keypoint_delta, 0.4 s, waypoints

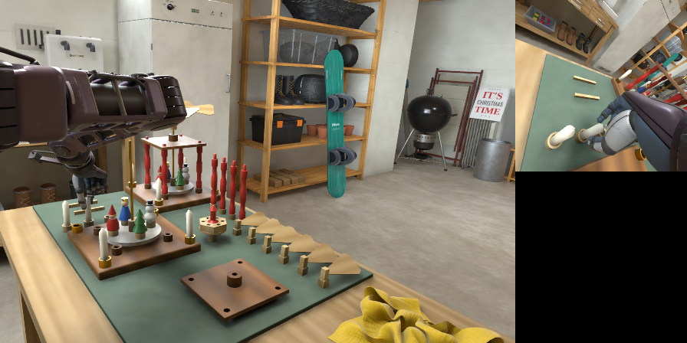R -403 348 897, 0 100 0, 1 0 100, 15, tips 12 20 104, 13 58 106, 5 37 62, -8 34 55, -18 33 50. Base. Camera 422, 1 26 96, 100 -6 0

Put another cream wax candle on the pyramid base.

R501500501500501508500501490t500505500i500492499m500500500r500501499l500500500 B500500500
